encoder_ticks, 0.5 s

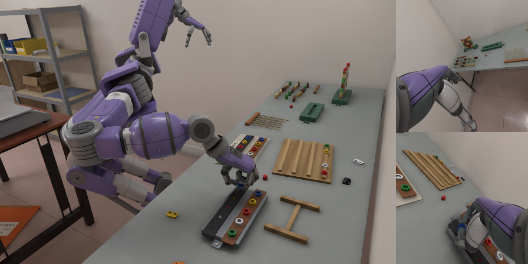R joints 142 116 -104 118 72 -58 20, 383 -513 34, 0 0 -100, 97 -25 0, 5, tips 18 32 106, 18 60 109, 7 44 65, -10 41 58. L joints 52 101 31 118 103 -94 33, 391 349 309, 0 0 -100, -100 0 0, 96, tips 15 12 123, 21 -106 124, 4 -106 125, -13 -107 122. Torso joints 265. Camera 202 -1178 541, 9 90 -43, 99 -13 -6
3666,3367,863,3387,2871,1386,2274,5,18,32,106,18,60,109,7,44,65,-10,41,58,2644,3192,2401,3389,3224,979,2424,96,15,12,123,21,-106,124,4,-106,125,-13,-107,122,265

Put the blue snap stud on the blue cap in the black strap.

3664,3367,842,3385,2858,1406,2279,0,18,35,104,19,56,107,7,44,65,-10,41,58,2644,3192,2401,3389,3224,979,2424,96,15,12,123,21,-106,124,4,-106,125,-13,-107,122,265
